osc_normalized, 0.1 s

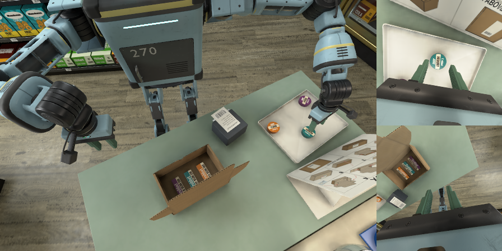R 442 -169 1159, 0 1 -100, 0 -100 -1, 35. L 346 614 872, 16 8 -98, 44 -90 0, 51. Base. Camera 709 73 1703, -47 0 -88, 12 99 -7

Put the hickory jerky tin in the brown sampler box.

[0.000, 0.000, 0.000, 0.000, 0.000, 0.000, 0.36, -0.007, -0.001, -0.088, 0.000, 0.000, 0.000, -0.35, 0.000, 0.000, 0.000]
